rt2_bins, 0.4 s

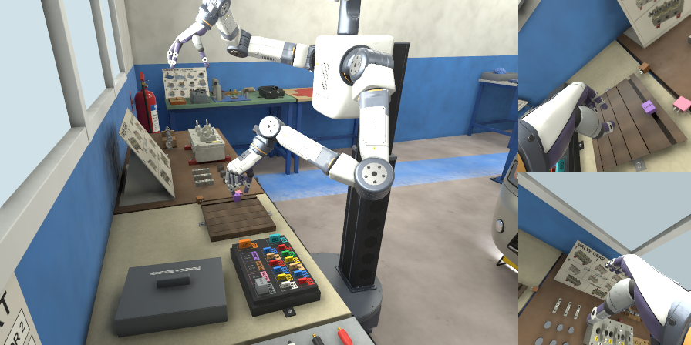R 596 -63 1261, 0 0 -100, 100 0 0, 96, tips 15 -12 123, 21 106 124, 4 106 125, -13 107 122, -28 104 102. L 469 218 900, 1 0 -100, -99 -13 -1, 15, tips 15 -26 125, 15 -68 125, 6 -43 74, -10 -40 66, -21 -39 59. Base. Camera 579 1133 1352, -17 -90 -39, -98 19 0

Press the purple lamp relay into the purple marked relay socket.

0 128 128 128 128 128 128 0 128 128 128 128 128 128 128 128 128 128 128 128 128 128 128 127 88 112 128 129 128 215 128 128 128 128 128 128 128 128 128 128 128 128 128 128 128 128 128 128
